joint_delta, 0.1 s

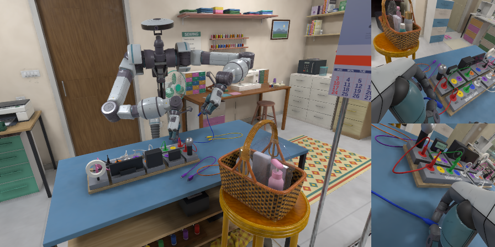R joints 63 24 -77 113 14 -109 100, 577 22 -1, -1 0 -100, 88 -47 -1, 0, tips 24 45 133, 27 69 135, 9 55 81. L joints 99 65 -93 111 86 -38 59, 678 177 206, -17 -62 -77, -98 4 19, 0, tips 24 -46 133, 28 -67 136, 9 -56 79. Torso joints 518. Base. Camera 1792 -116 576, -92 16 -35, 19 98 -4

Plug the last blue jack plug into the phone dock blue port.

R505502509511508488494500t501503498i501497499m500500502 L518484504507469470530500t501494497i501507496m500500500
